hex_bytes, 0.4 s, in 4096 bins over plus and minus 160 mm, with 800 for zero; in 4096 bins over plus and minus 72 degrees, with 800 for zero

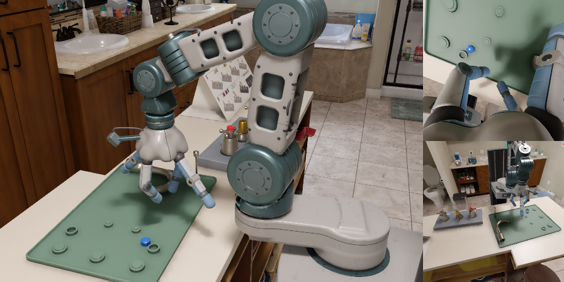R -106 496 789, 1 100 0, 59 -1 81, 29, tips 0 -24 157, 124 0 138, 0 24 158, -124 0 138. Base. Camera 589, 0 43 90, 100 1 0

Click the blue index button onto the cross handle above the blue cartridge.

7754CC9577F97FE8D4D1E800800800800800800800800800800800800800800800
